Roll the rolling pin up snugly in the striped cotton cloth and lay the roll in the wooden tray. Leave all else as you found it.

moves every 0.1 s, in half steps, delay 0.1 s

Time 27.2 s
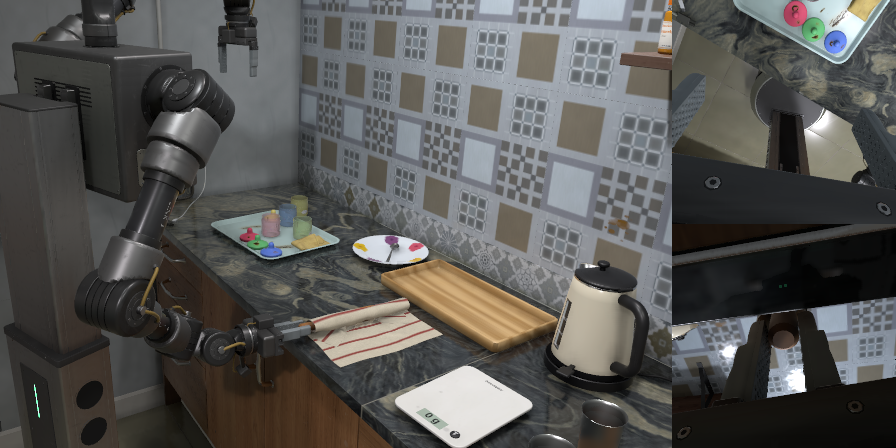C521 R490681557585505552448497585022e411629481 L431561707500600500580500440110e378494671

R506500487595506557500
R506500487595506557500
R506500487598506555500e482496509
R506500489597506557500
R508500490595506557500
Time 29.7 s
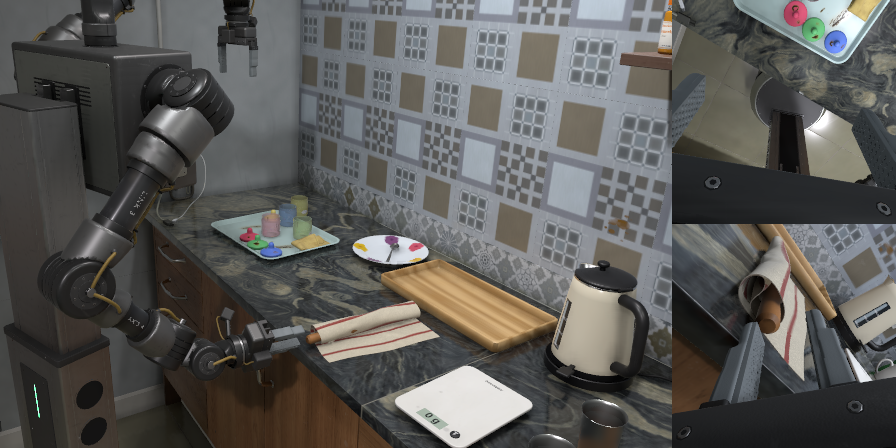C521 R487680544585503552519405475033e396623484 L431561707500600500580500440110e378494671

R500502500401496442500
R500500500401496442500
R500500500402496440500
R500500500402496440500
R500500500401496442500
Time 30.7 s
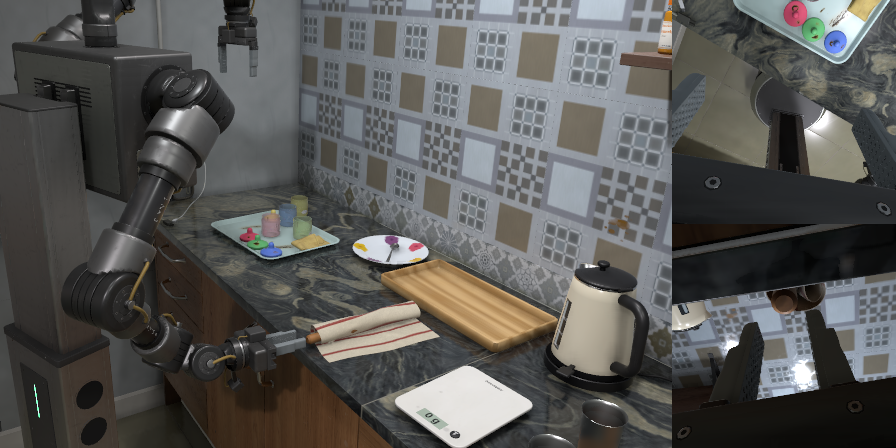C521 R486681544585503552448516584033e410624475 L431561707500600500580500440110e378494671

R500500500402496440500
R500500500400496440500
R500500500400496440500
R499500502404498441500
R500500500402498440500
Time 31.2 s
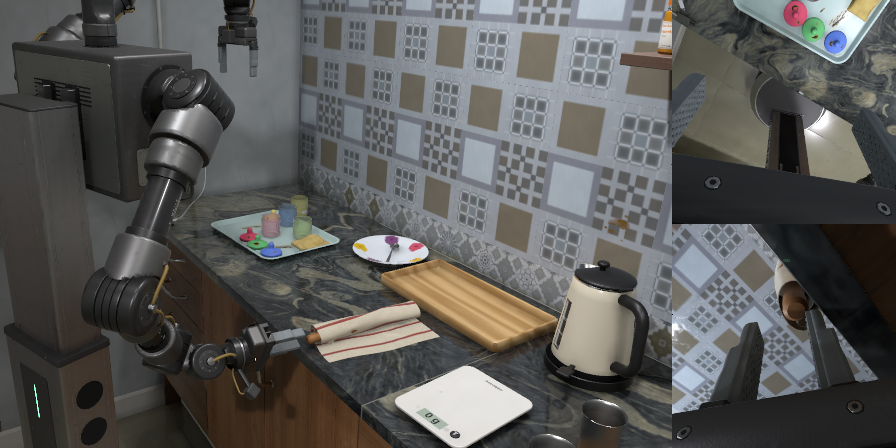C521 R487681544585504553478593530033e418625473 L431561707500600500580500440110e378494671

R500500500399496441500
R500498500399496441500
R500498500404496441500
R500500500404496441517
R500500500402496440500
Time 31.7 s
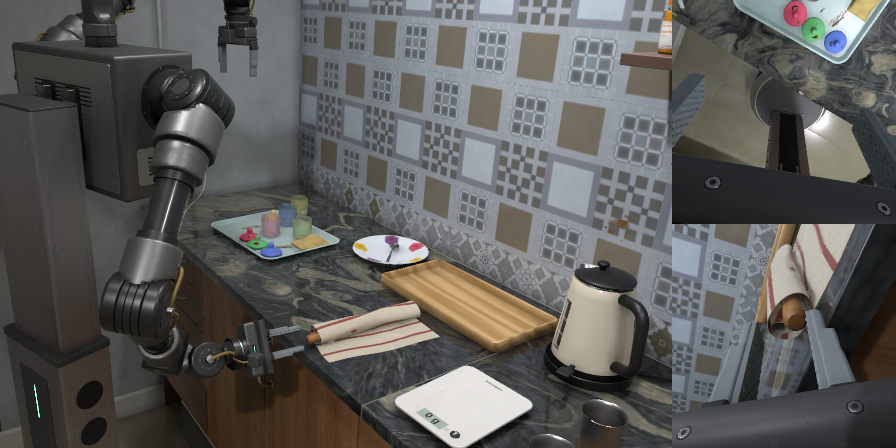C521 R487681544585504552529580447033e425626473 L431561707500600500580500440110e378494671

R500500500403496443500
R502500501419496452500e511502499
R500500500442498464500
R498500499468500481500
hold
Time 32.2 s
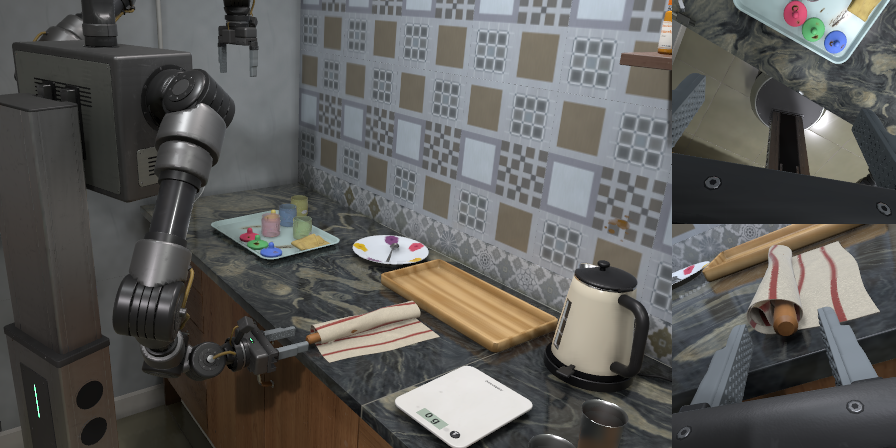C521 R487681544585503552552506415050e428627473 L431561707500600500580500440110e378494671

hold
hold
R508504507503498499495
R519510513503498497500
R524510516503500497500
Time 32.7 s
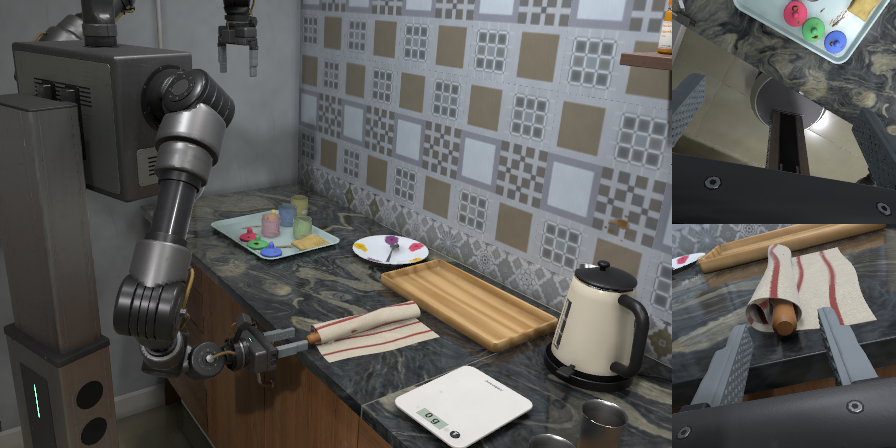C521 R487681544585503552552500415050e429627473 L431561707500600500580500440110e378494671

R526508517501502496495
R524506516
R521504513501500498500
R513502506
hold
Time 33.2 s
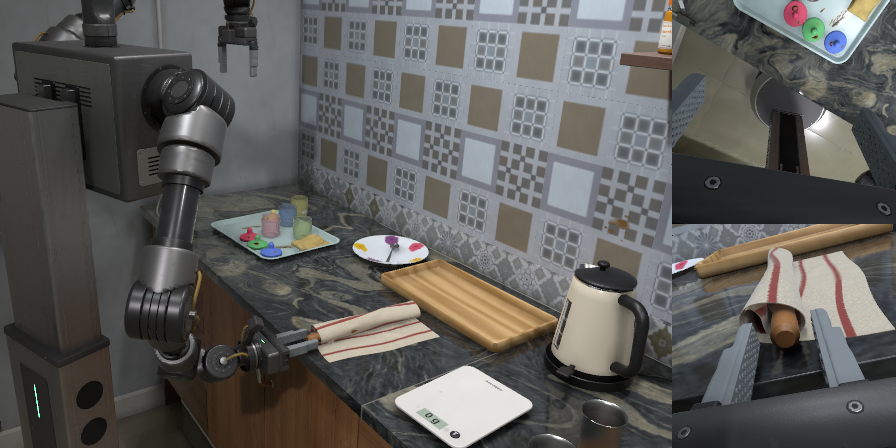C521 R493683548585500552552500415040e431631478 L431561707500600500580500440110e378494671

hold
R497500501500500500495
hold
hold
hold
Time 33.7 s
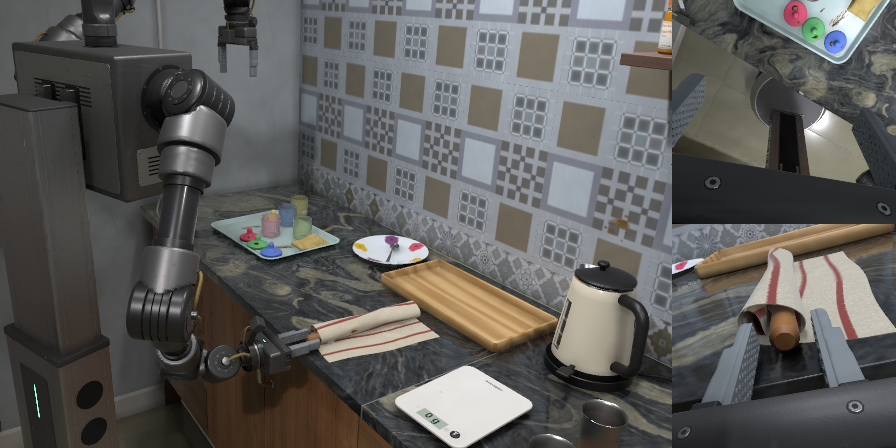C521 R494683549585500552552500415040e432632478 L431561707500600500580500440110e378494671

R500500500500500500495
hold
R500500500500500500495
hold
R500500500500500500495
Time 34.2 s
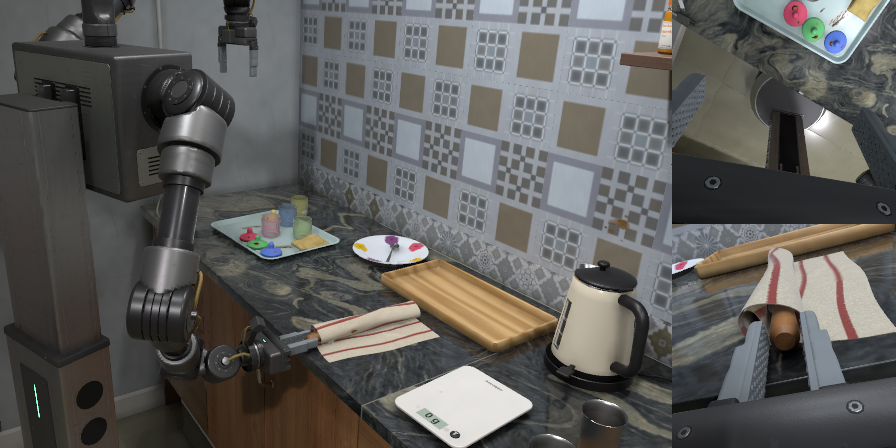C521 R494683549585500552552500415025e432632478 L431561707500600500580500440110e378494671

hold
R500500500500500500495
hold
hold
hold
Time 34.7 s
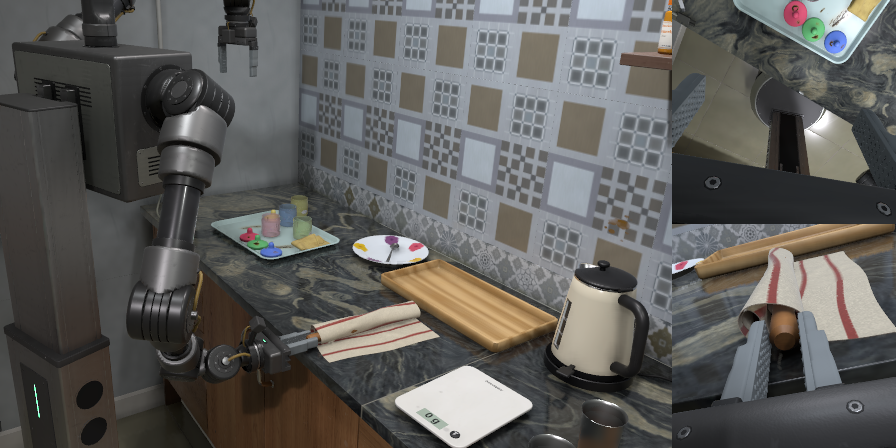C521 R494683549585500552552500415022e432632478 L431561707500600500580500440110e378494671

R501498496515500511500
R504494495530500523505
R504492493549500535500
R506490489565502545500
R506490487579504554500
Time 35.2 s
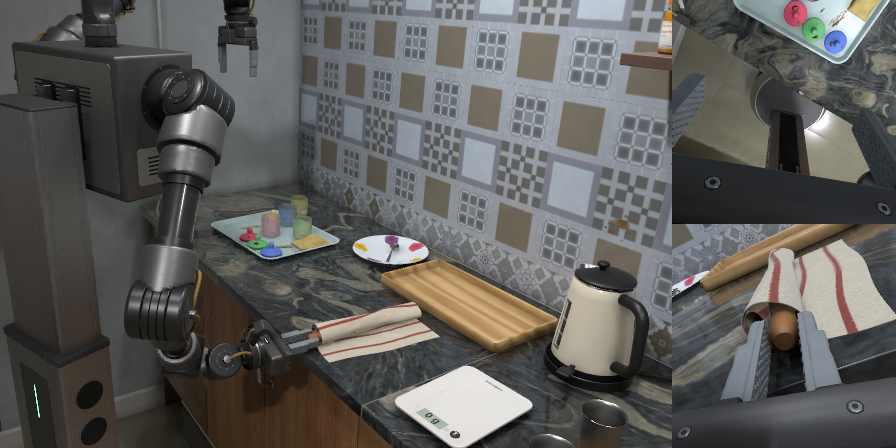C521 R494682548585502552550524417022e431630476 L431561707500600500580500440110e378494671

R506492487587504556500
R506496487591506557500
R506498487593506556500
R506498487595506557500
R507498485594506554500
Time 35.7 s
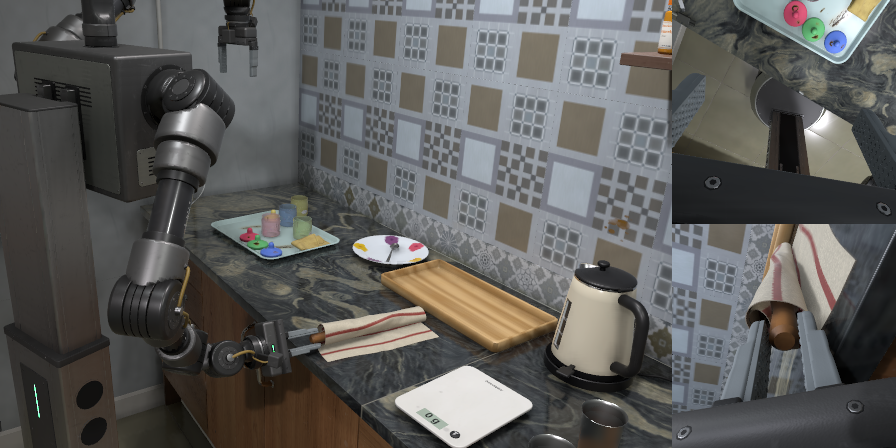C521 R496681545585505552517592463022e427626472 L431561707500600500580500440110e378494671

R507498485594506554500
R509498486596506555500
R508498488595506557500
R506500487595506557500
R506500487593506556500
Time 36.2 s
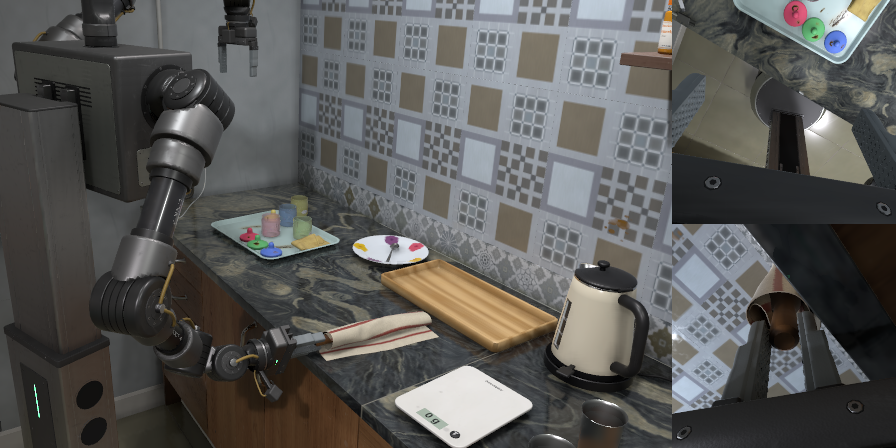C521 R498681542585505552468584543022e420625472 L431561707500600500580500440110e378494671

R506500487594506554500
R508498488594506554500
R507498485596506555500
R507498485595506557500
R506500487595506557500
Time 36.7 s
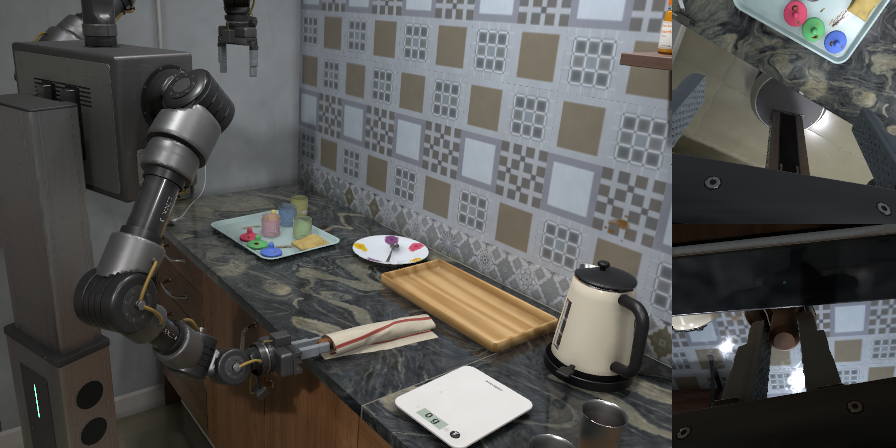C521 R500681538585505552448503585022e414625474 L431561707500600500580500440110e378494671

R508500488595504557500
R508500488593504556500e485500508
R506500487593506556500e485500508
R506500487593506556500
R508500488594506554500
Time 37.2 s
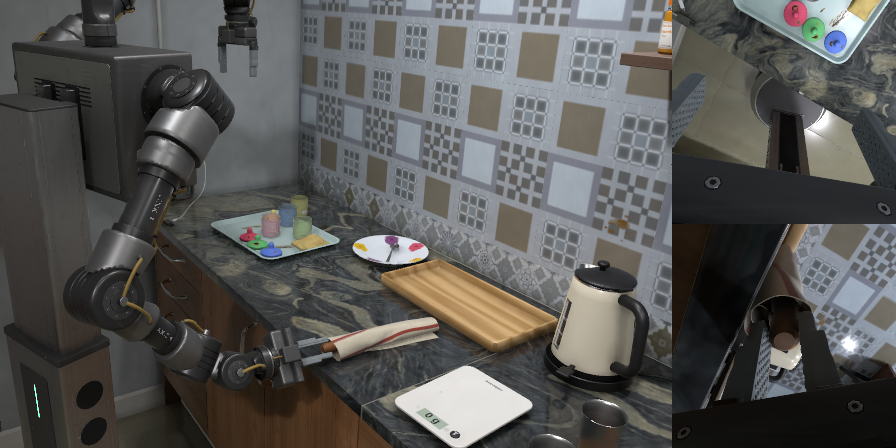C521 R502681535585505552474418552022e409625477 L431561707500600500580500440110e378494671

R509498486594506554500
R507498485595506557500
R506498487592506554500
R506500489587506550500
R506502489579504543500
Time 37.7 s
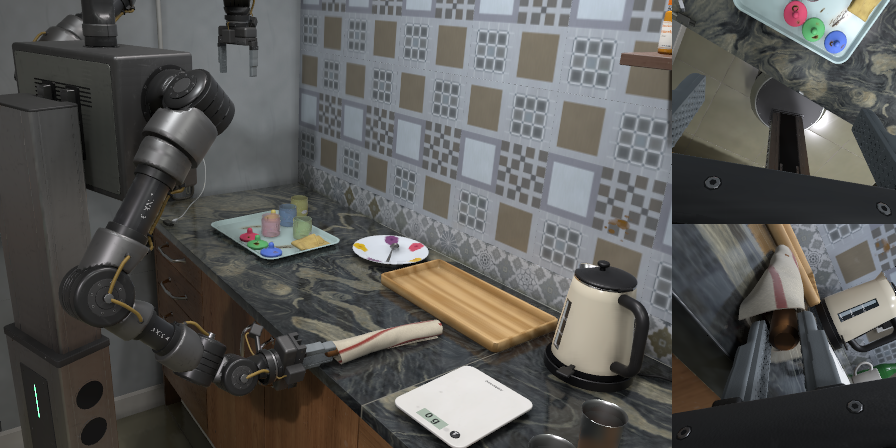C521 R504681532585505552523407472022e404626481 L431561707500600500580500440110e378494671

R505502491563504533500
R504502493546502526511
R503502497525502514500
hold
hold
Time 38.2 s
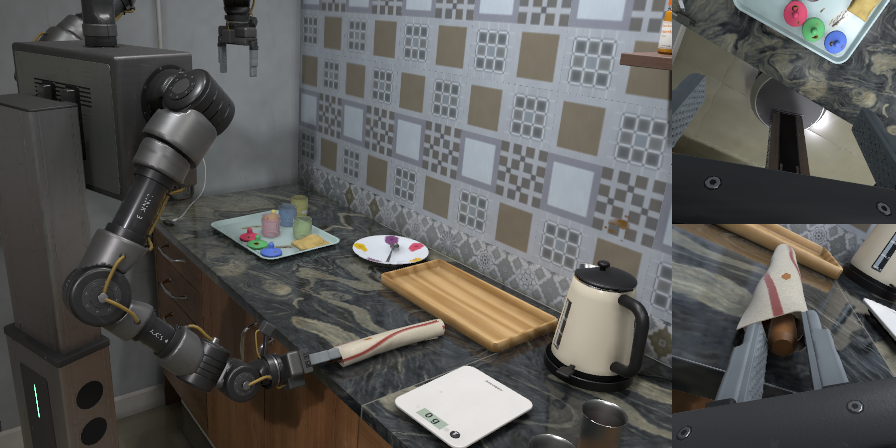C521 R505681530585504552544440433032e402628485 L431561707500600500580500440110e378494671

R499500502500500500500
hold
hold
hold
hold
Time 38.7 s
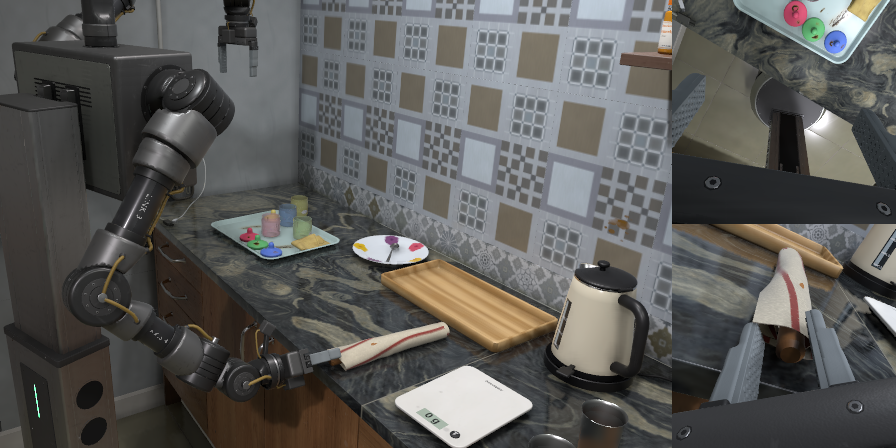C521 R505681530585504552544441432032e402628485 L431561707500600500580500440110e378494671

R492498497492494504500
R486494498480488510500
R479486506465472518500e516438413
R475478519452456524500
R476472534449444525500
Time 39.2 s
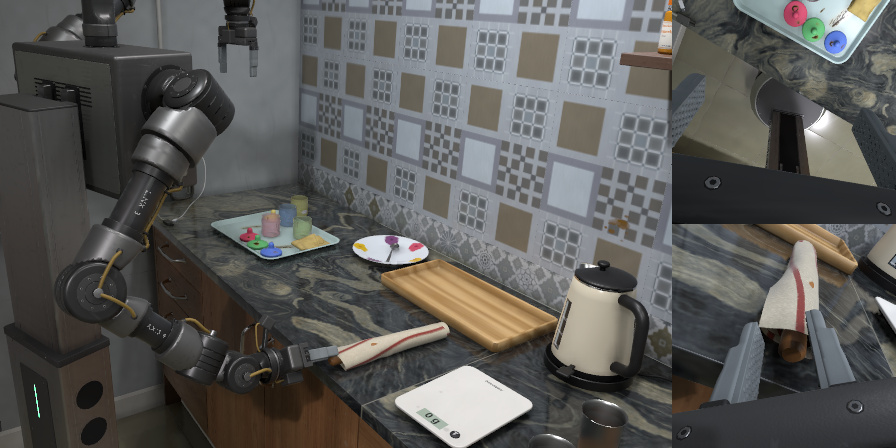C521 R503680530580517558554436445033e403622476 L431561707500600500580500440110e378494671

R482468549455438523533
R491468560467436518500e626454430
R498466565476434515500e628482464
R504460571485432514500e637504488
R507458574492432512500e665498498
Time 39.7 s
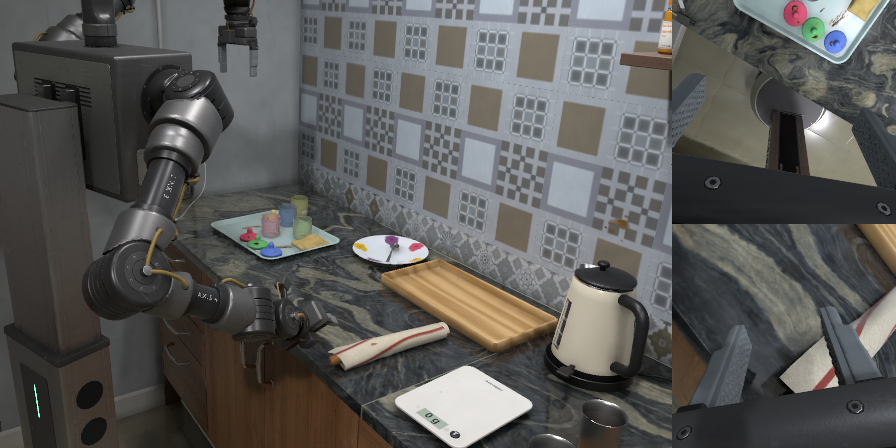C521 R499672543536552578578438505060e429607455 L431561707500600500580500440110e378494671

R510456577501430509500
R514454578508428507500
R520452574515432505500
R526452568519434500500
R532454555521440494500
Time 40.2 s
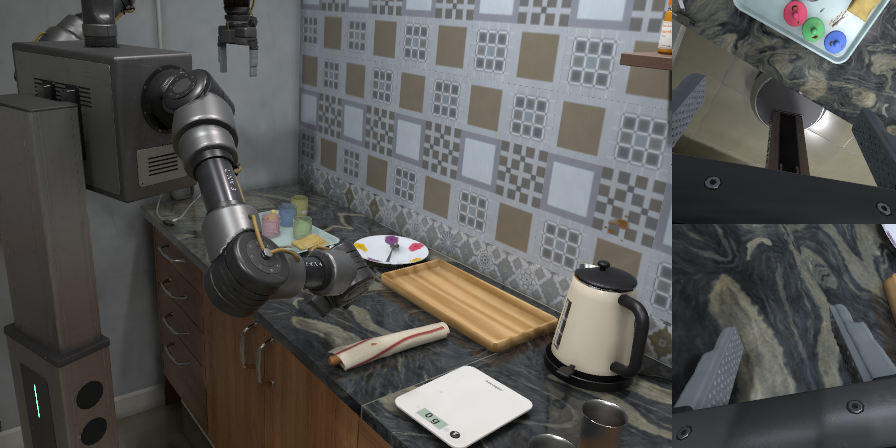C521 R501661562482552584564442550066e474604460 L431561707500600500580500440110e378494671

R539456540519444487500
R550468514509450478500
R563480487499456466500
R572496454482464454500
R576512430468470443500
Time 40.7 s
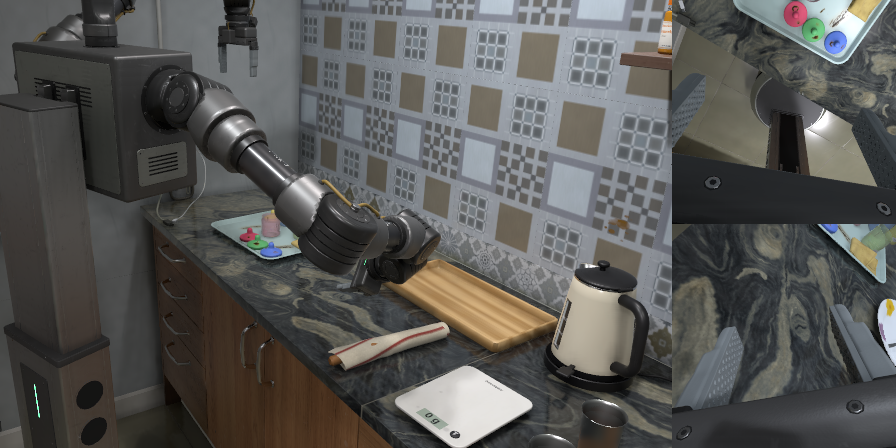C521 R512653569451550572525429566066e505592477 L431561707500600500580500440110e378494671

R569524424461472439500
R561532430457470437500
R550540445456470441500
R539542458456470448500
R526542471458474456500
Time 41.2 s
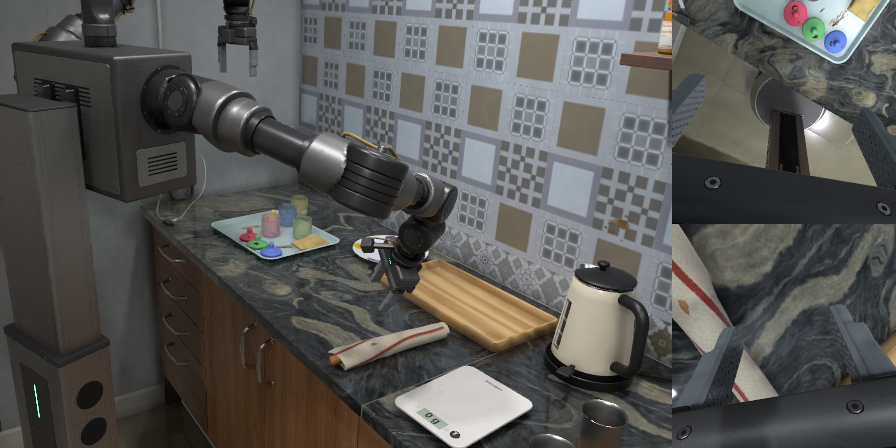C521 R530659552473588538472455585066e515573481 L431561707500600500580500440110e378494671

R517538480463478465500e510546535
R507528492474482477500e510534533
R503516497484488486500e508522526
R500508500e504512514
hold
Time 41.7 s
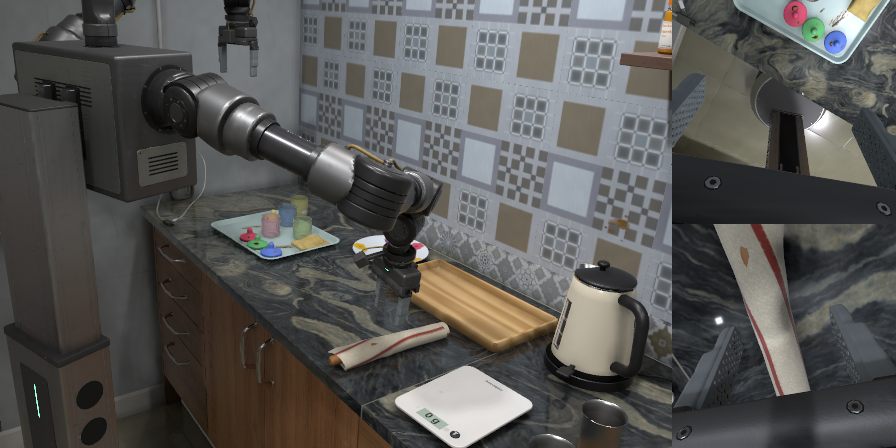C521 R534667547495599509449490585066e518580488 L431561707500600500580500440110e378494671

hold
hold
R501510498502500501500
R501524496506500502500
R503540491509500505500
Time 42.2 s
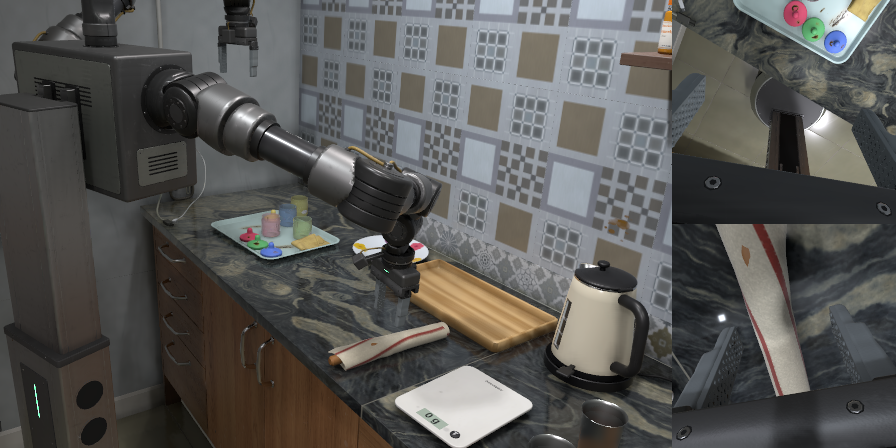C521 R534668547495600508448491585066e518581488 L431561707500600500580500440110e378494671

R506550489512500508500
R505554491509500505500
R503550497
R500542500
R500532500
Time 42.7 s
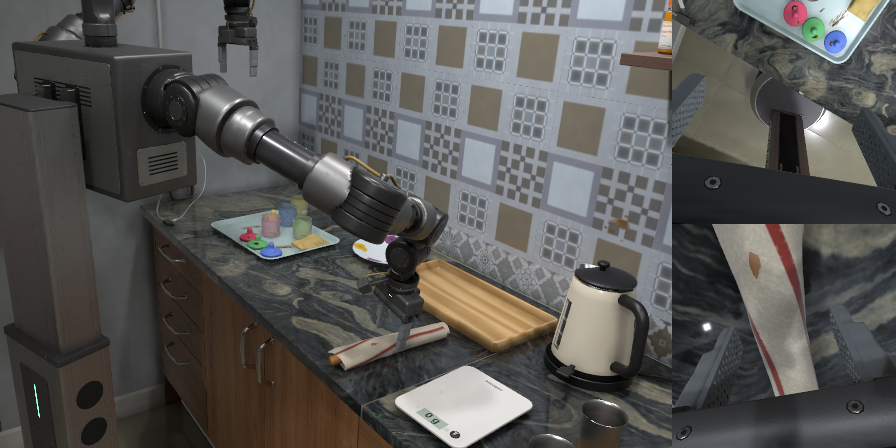C521 R535680545491598515449483584066e515586487 L431561707500600500580500440110e378494671

R500516500
R500504500
R498500499
R498500499500500500460
R500500500500500500460
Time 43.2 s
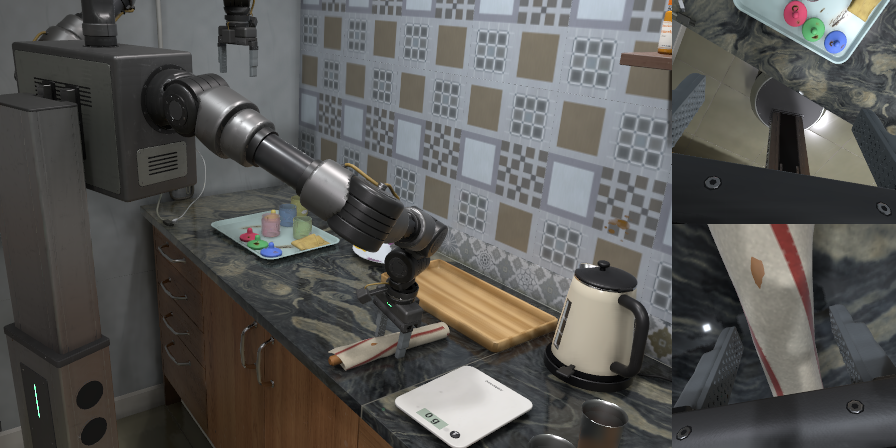C521 R535685545491599515449483584066e514589488 L431561707500600500580500440110e378494671

R500500500500500500460
R497500501500500500473
hold
hold
R500490500
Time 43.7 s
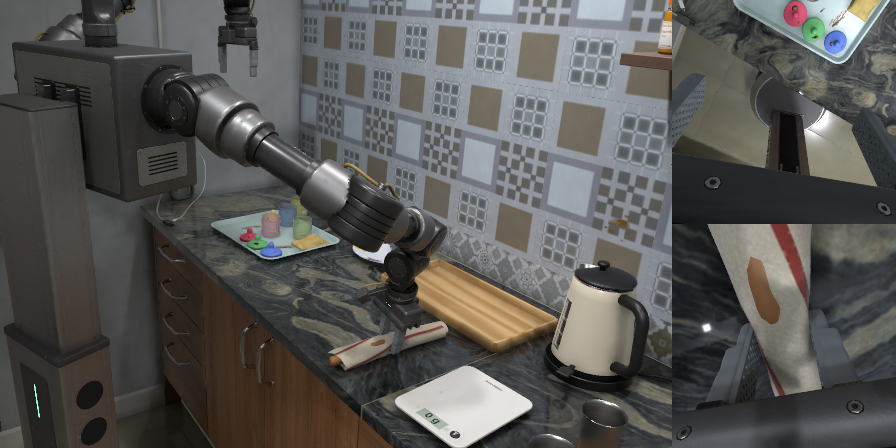C521 R535685545491599515448483584036e514589488 L431561707500600500580500440110e378494671

R500474500
R502452501
R500428500
R500424500
R498438499
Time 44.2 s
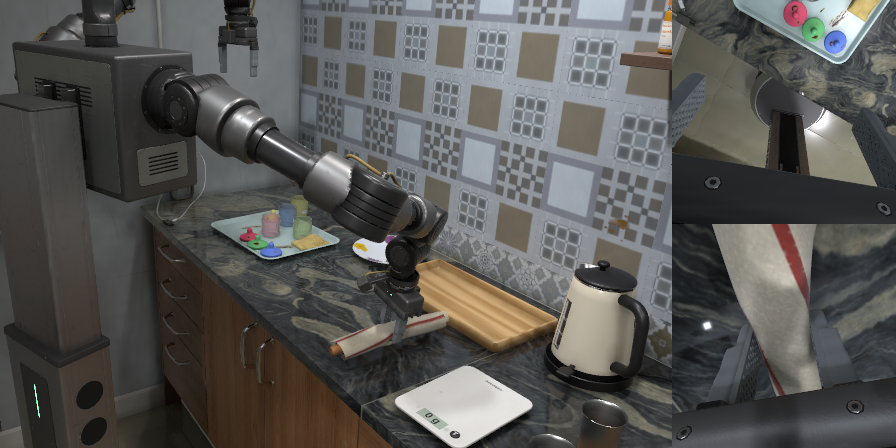C521 R535676545491599515449483584035e516583486 L431561707500600500580500440110e378494671

R500462500
R500482500
hold
hold
hold
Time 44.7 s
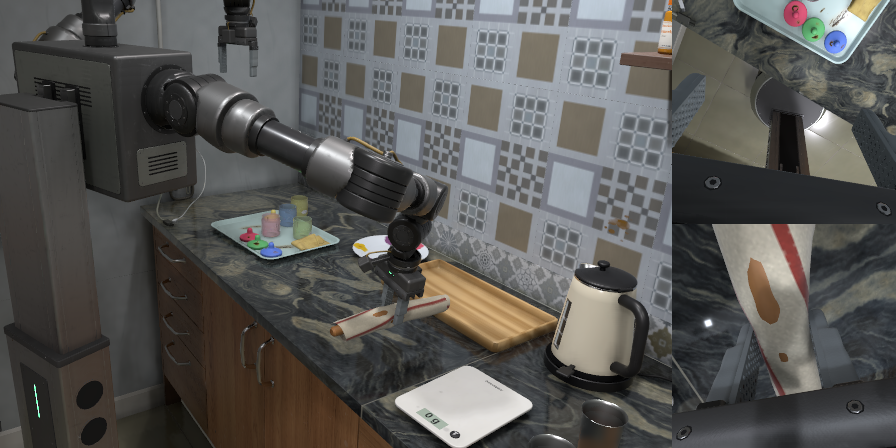C521 R535667545491599515448483584035e517576485 L431561707500600500580500440110e378494671

hold
hold
hold
R504498506501494498500
R512498515501486496500
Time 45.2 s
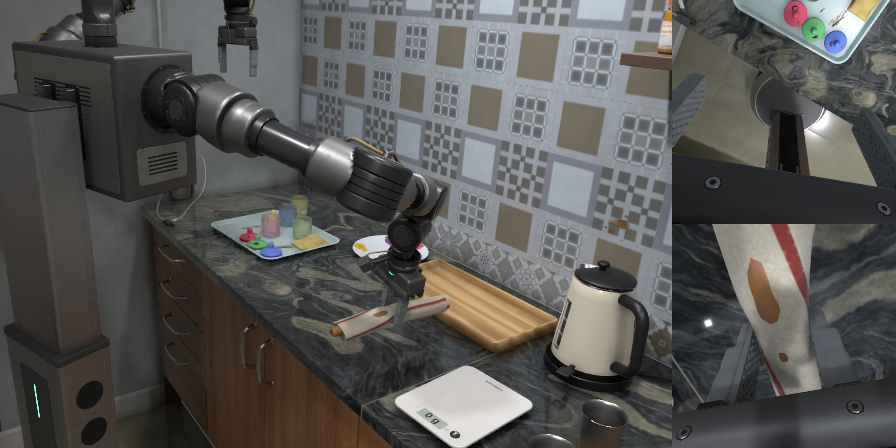C521 R535667545491599515448483584035e517576485 L431561707500600500580500440110e378494671

R523498527501474490500
R531496540502462486500
R542496552504450482500e515528543
R548496558502444482500e521518551
R551496561501442479500e524512556
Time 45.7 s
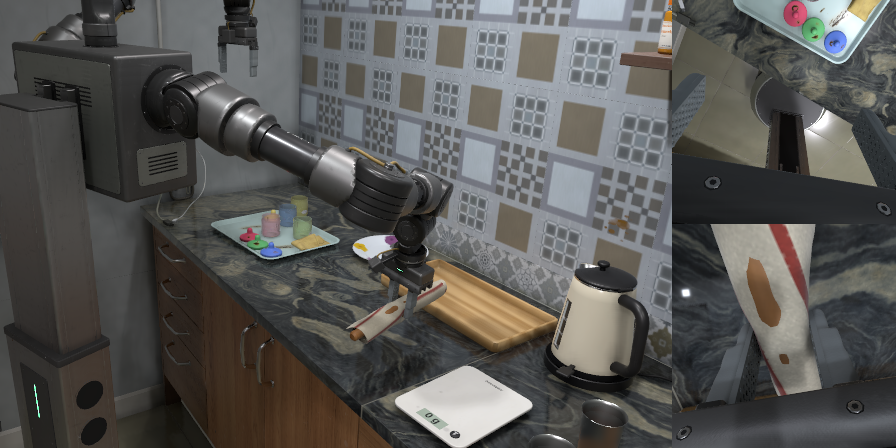C521 R542667553496599515427487567035e519582491 L431561707500600500580500440110e378494671

R551494561501442479500e524506556
R553494562499442478500e521508558
R555494562499444478500
R555496562496446480500
R555498562496448480500
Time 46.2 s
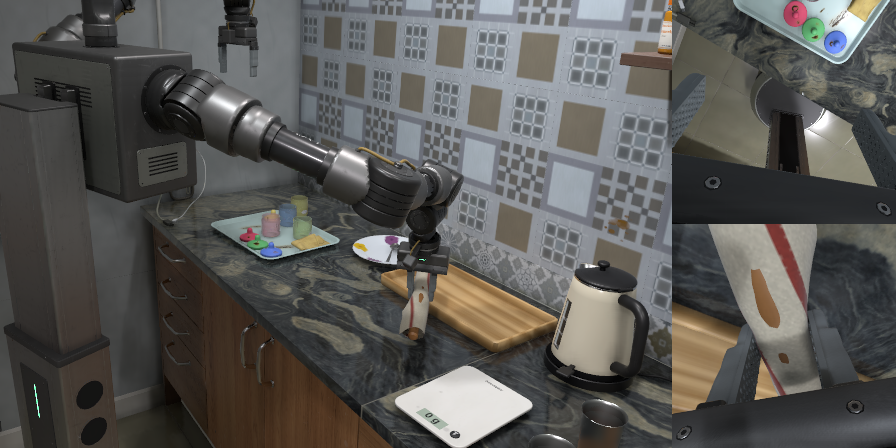C521 R556666569506599516402502521035e524585506 L431561707500600500580500440110e378494671

R556498565494450479500
R559500564494454479500
R559500564494460481500
R560502562495464484500
R558502561494468485500
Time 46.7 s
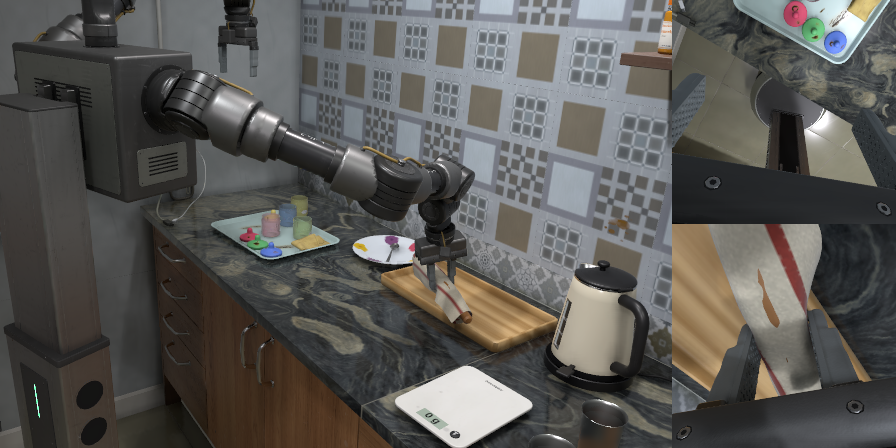C521 R570666586516598516404519478035e527588525 L431561707500600500580500440110e378494671

R556504559494472485500
R552508553494478485500
R546514547496480486500
R539518542497482489500
R531524533496486492500
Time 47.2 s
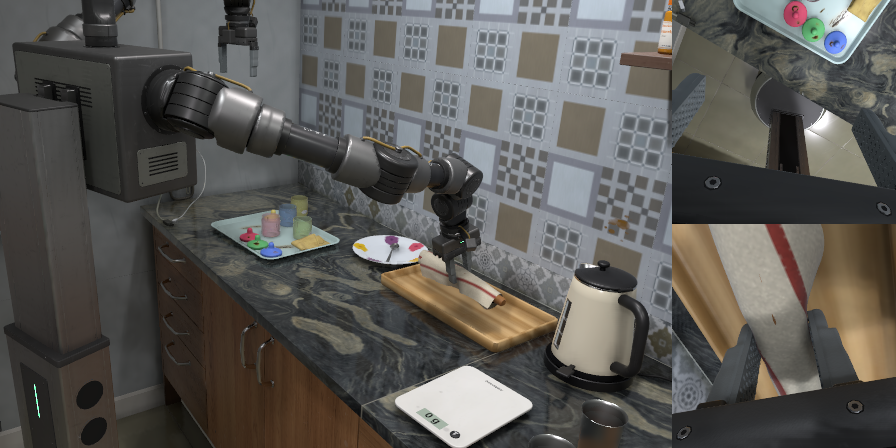C521 R584668600523596516415528455035e527586546 L431561707500600500580500440110e378494671

R520534521497492495500
R507544511499496496500
R491548497
R477544486
R471534478500500500500
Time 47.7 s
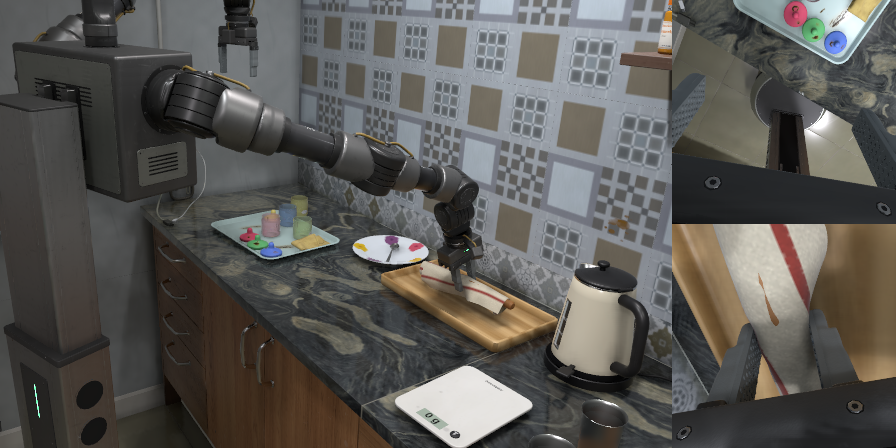C521 R588677606526595516420531448035e523589560 L431561707500600500580500440110e378494671

R473524480
R475514486
R480510489
R485506493
R491504495
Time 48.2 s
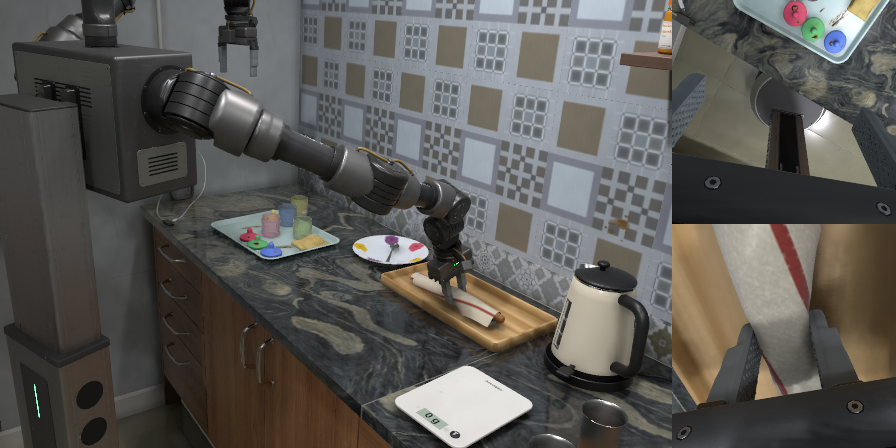C521 R582683601527595516420531448035e524594549 L431561707500600500580500440110e378494671

hold
hold
hold
R498502499
hold
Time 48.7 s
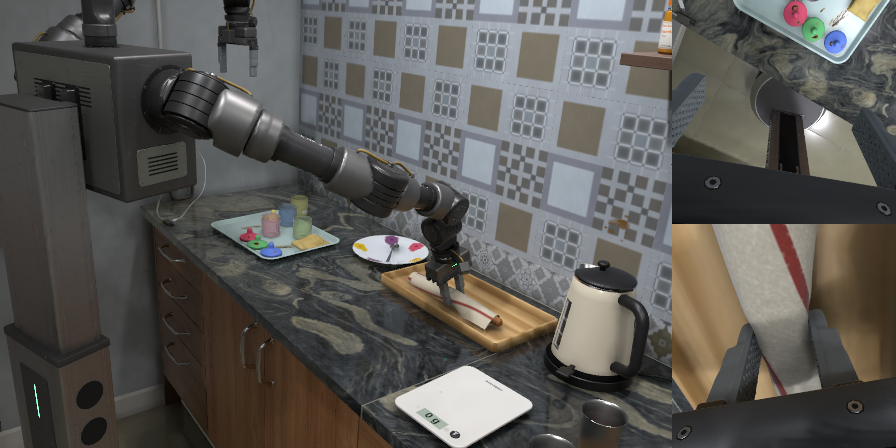C521 R581683601527595516420531448035e524595547 L431561707500600500580500440110e378494671

hold
hold
R500502500500500500510
R502502501500500500519
R504502501
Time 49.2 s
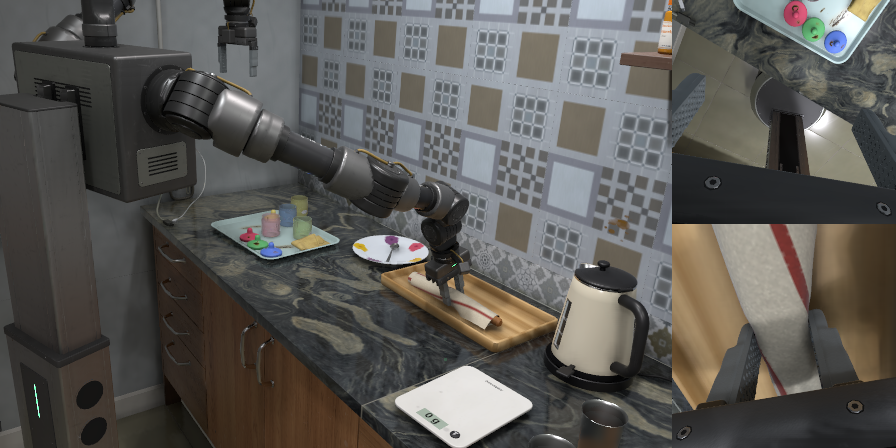C521 R581683601527595516420531448035e524595547 L431561707500600500580500440110e378494671

R503498503
R499490502
R494480498
R486462491499500502500
R477446486
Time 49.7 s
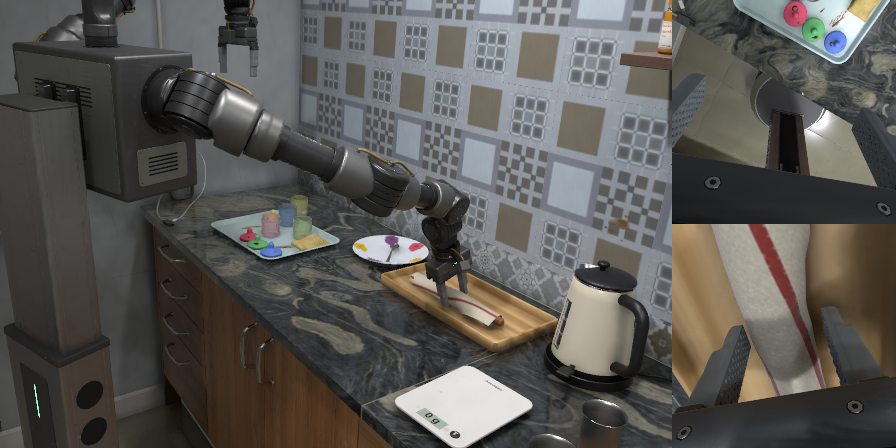C521 R581682601527595516420531448054e524594546 L431561707500600500580500440110e378494671

R467428479497500503500
R454418472496500507526
R444410467494500511500
R439412463494500513500e516450457
R442426466492500512500e516442465
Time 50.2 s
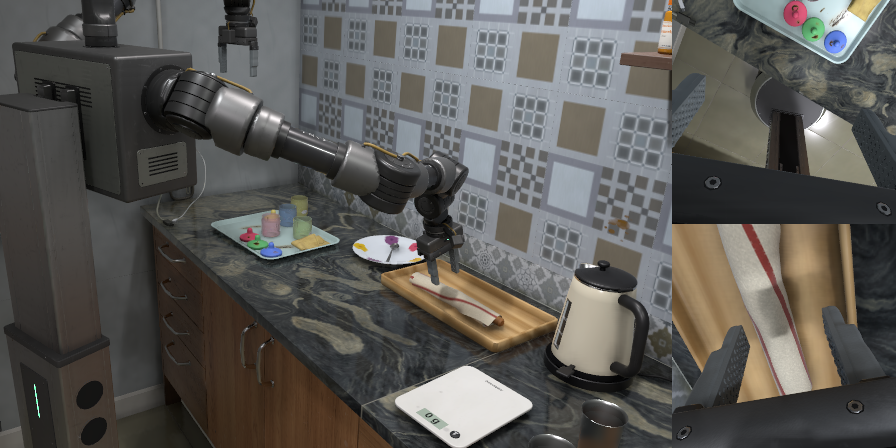C521 R572663595523596514419526447063e528587533 L431561707500600500580500440110e378494671

R451442469492500510500e514444475
R465462478495500509500e509460484
R479478487497500508500e505476491
hold
R496498499
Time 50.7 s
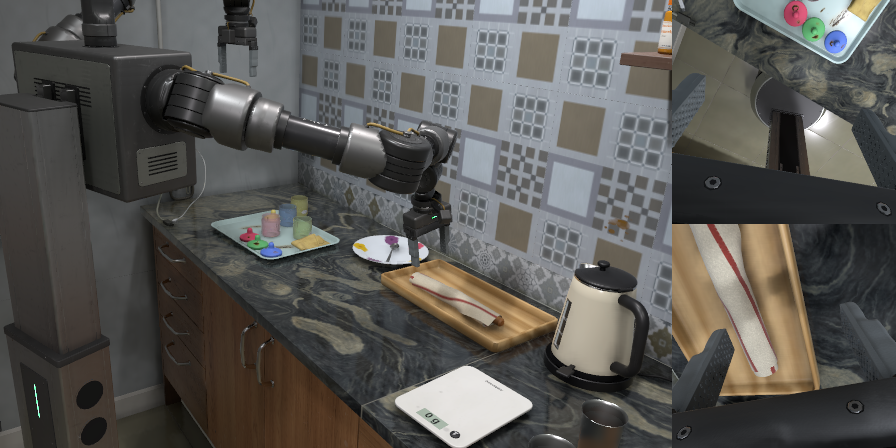C521 R561650588516598510418518446080e531576526 L431561707500600500580500440110e378494671

hold
hold
hold
hold
hold
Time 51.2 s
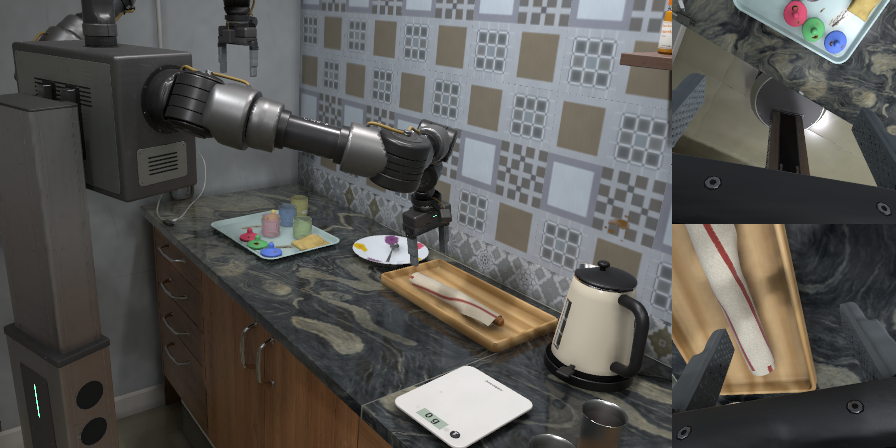C521 R561650588515598509417517446080e531575526 L431561707500600500580500440110e378494671

hold
hold
hold
hold
hold
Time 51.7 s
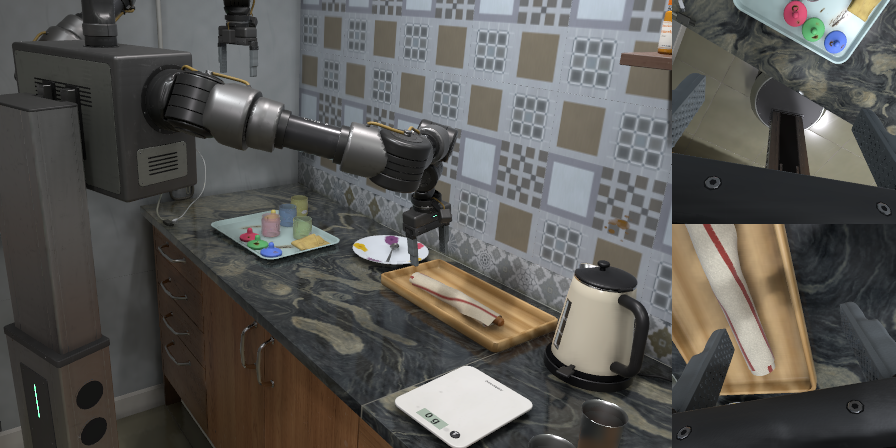C521 R561650588515598509417517446080e531575526 L431561707500600500580500440110e378494671

hold
hold
hold
hold
hold
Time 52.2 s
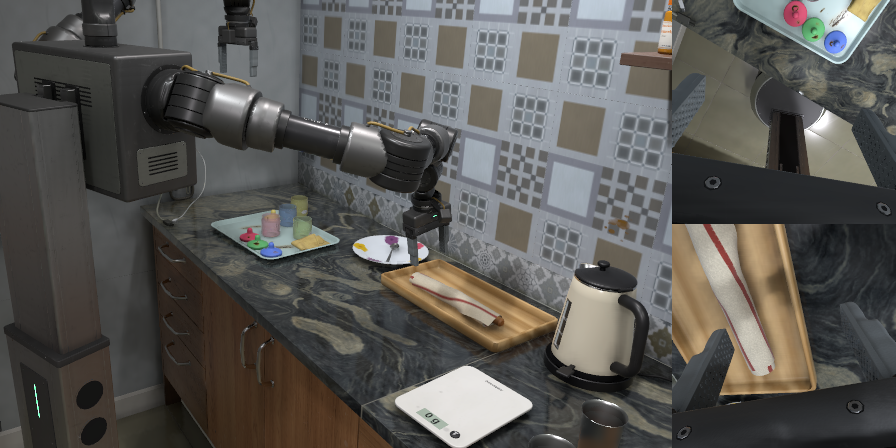C521 R561650588515598509417517446080e531575526 L431561707500600500580500440110e378494671

hold
hold
